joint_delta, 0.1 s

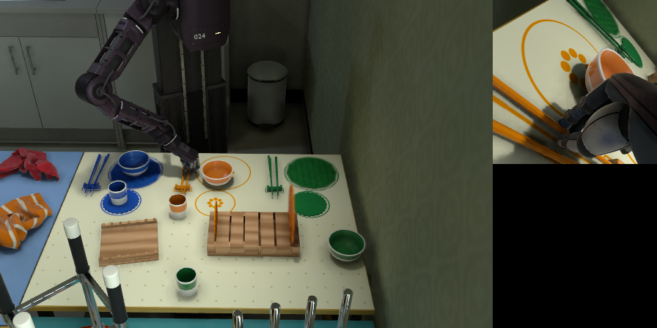R joints 37 52 -119 108 -35 -31 77, 220 -125 17, 5 -3 -100, 50 87 0, 3, tips 13 30 105, 21 45 106, 6 46 106, -8 35 51, -18 33 46. Torso joints 811. Base. Camera 1644 -558 1177, -72 33 -61, 41 91 1

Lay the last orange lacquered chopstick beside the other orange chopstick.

R498498502496499501502497t501507498i498497499m499497499r500500500l500500500
